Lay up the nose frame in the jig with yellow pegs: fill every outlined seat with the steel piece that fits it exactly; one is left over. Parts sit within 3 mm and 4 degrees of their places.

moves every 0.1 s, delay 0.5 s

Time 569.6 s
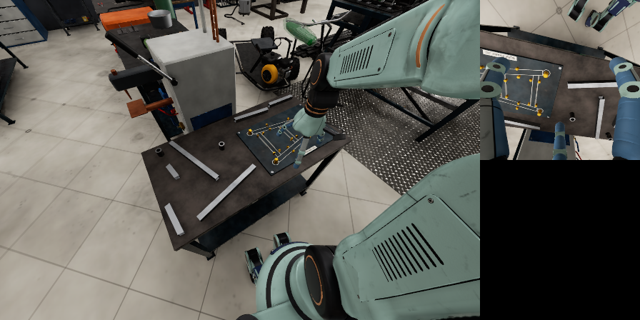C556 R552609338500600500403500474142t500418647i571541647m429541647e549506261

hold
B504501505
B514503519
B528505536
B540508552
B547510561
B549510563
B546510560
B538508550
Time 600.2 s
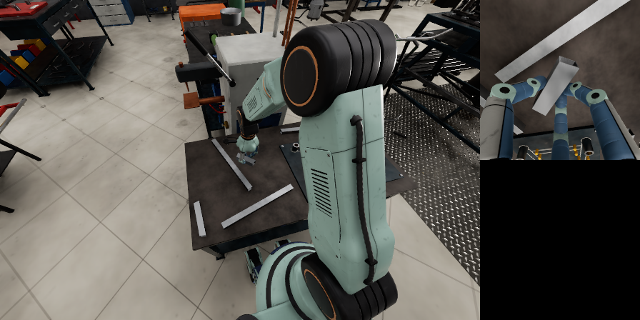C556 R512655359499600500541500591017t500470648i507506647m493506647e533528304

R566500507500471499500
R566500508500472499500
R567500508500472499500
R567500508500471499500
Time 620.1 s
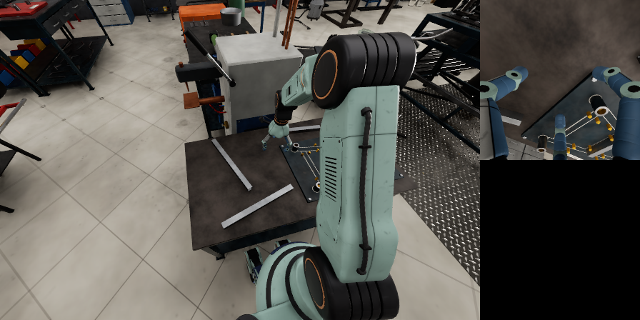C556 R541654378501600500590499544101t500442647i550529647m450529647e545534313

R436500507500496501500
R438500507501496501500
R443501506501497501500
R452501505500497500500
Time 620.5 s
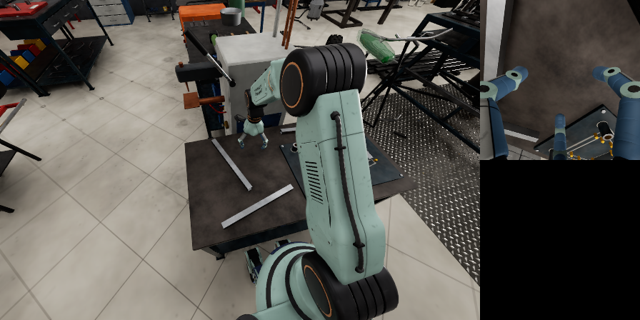C556 R513654381501600500587500549101t500442647i550529647m450529647e533539315

R467503504
R483505502500499501500
R493504501
hold
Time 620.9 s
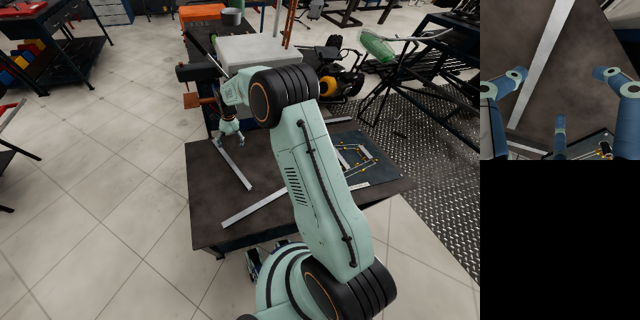C556 R485654384500600500584500554101t500442647i550529647m450529647e520548317

hold
hold
Rt500520500
Rt500519501
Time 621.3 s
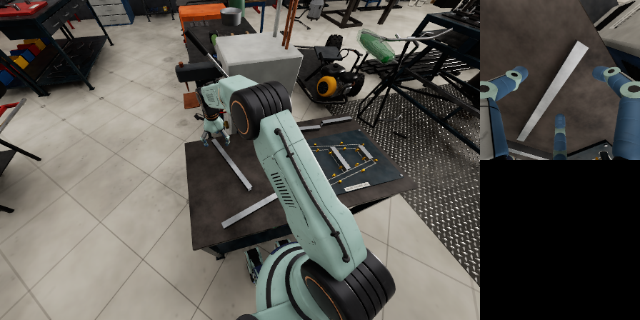C556 R470655385501600499583500556101t500442647i550529647m450529647e512556318

Rt500518500
Rt500516499
Rt500513499
hold
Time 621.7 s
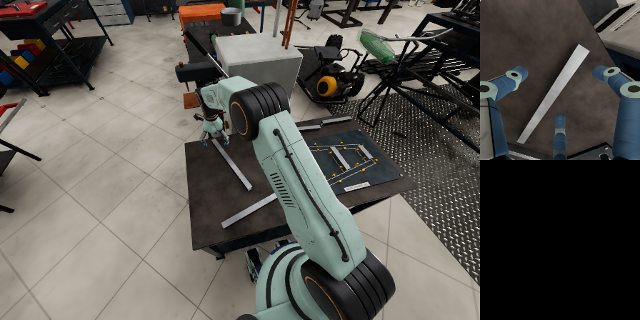C556 R469656385500600500582500557100t500442647i550529647m450529647e511557319

hold
hold
hold
R508500490
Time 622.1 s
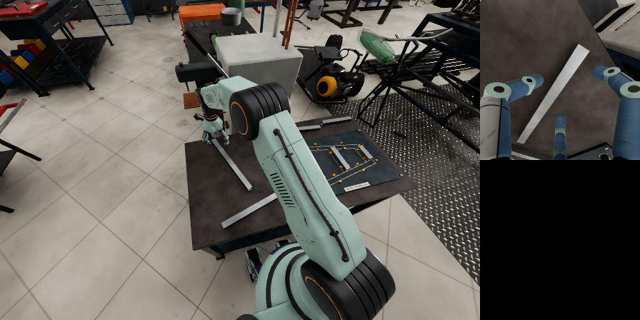C556 R469656385500600500583500557084t500467647i550529647m450529647e511557319

R516501478
R524503467501500500500
R529508461
R530518461
R525526466
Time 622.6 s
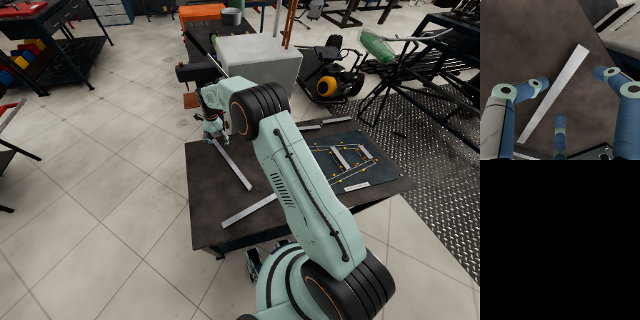C556 R469656385500600500583500557080t500473646i550529647m450529647e511557319

R515530479
R506529492
R501522499
R500514500
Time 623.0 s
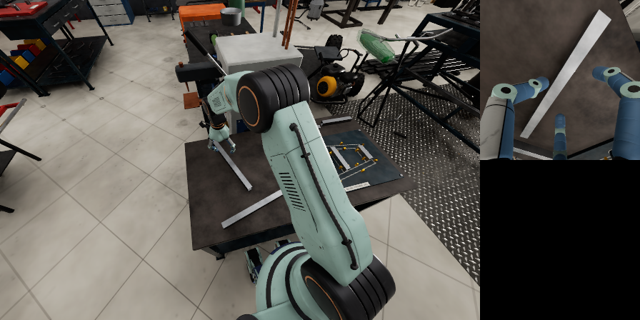C556 R479658373500600501583500557080t500473646i550529647m450529647e516544313

hold
R500502500
hold
hold
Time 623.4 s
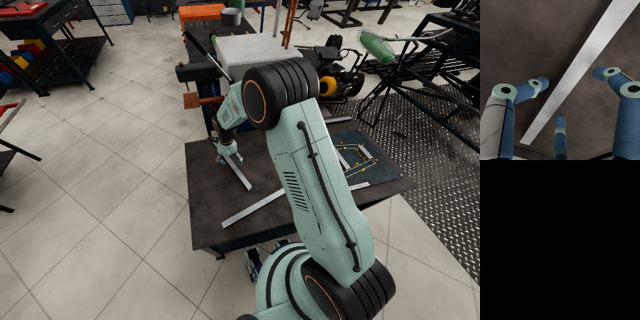C556 R486668363500600501583500556080t500473646i550529647m450529647e518543313

Rt500510500i492495500m508495500
Rt500508502i486491500m514492500
Rt500508502i487492500m513492500
Rt500511500
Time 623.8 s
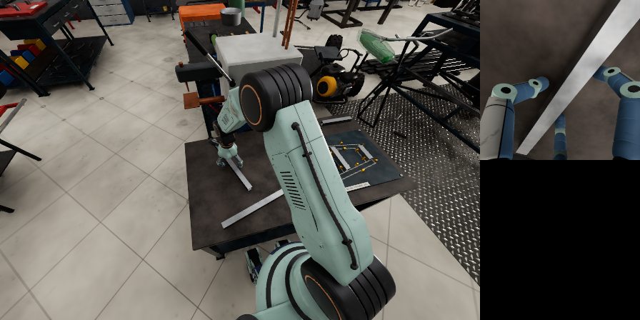C556 R486674363500600500583500556080t500473646i550529647m450529647e517545314

Rt500513498i490494499m510494500
Rt500513496i489493498m510493499
Rt500518492i489491497m511491498
Rt500521490i491490497m509489497
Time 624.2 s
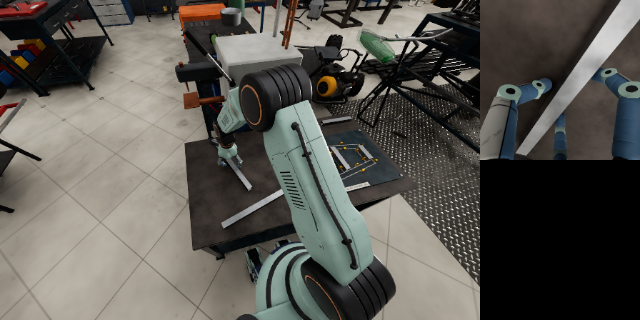C556 R486674363500600500583500556066t500480647i544526647m456526647e517546314

Rt500522488i493488497m507488497
Rt500524485i496486497m505486497
hold
hold
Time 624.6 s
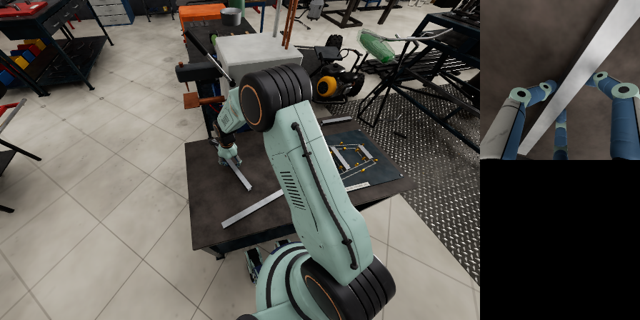C556 R486674363500600500583500556049t500486649i535523647m465523647e517546314

R500497500
R500495500
R500489500
R501483500
R503473501500501500500
R509464501500504500500
